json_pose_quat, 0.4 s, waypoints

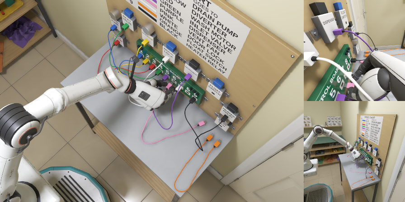R 820 -95 119, 71 2 -70, -5 -99 -9, 4, tips 19 48 177, 23 81 179, 9 64 89, -15 61 79, -31 60 72. Base. Camera 362 -459 1368, 27 27 -92, 69 -72 -1
{"arm": {"position": [0.820, -0.095, 0.119], "rotation": [0.030, -0.921, 0.041, -0.387], "gripper": 0.004, "thumb": [0.019, 0.048, 0.177], "index": [0.023, 0.081, 0.179], "middle": [0.009, 0.064, 0.089], "ring": [-0.015, 0.061, 0.079], "little": [-0.031, 0.060, 0.072]}, "base": [0.000, 0.000, 0.000]}

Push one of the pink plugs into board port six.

{"arm": {"position": [0.826, -0.095, 0.119], "rotation": [0.038, -0.918, 0.073, -0.387], "gripper": 0.000, "thumb": [0.022, 0.063, 0.172], "index": [0.025, 0.067, 0.173]}}
